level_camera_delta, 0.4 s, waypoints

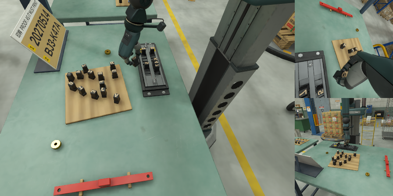R -35 441 519, 20 91 35, -68 39 -62, 8, tips 16 30 123, 16 61 125, 7 45 63. Base. Camera 555, 3 80 60, 100 -4 0

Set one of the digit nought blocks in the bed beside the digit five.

R536501564490554502492t501511497i502488496m500500500 B500500500
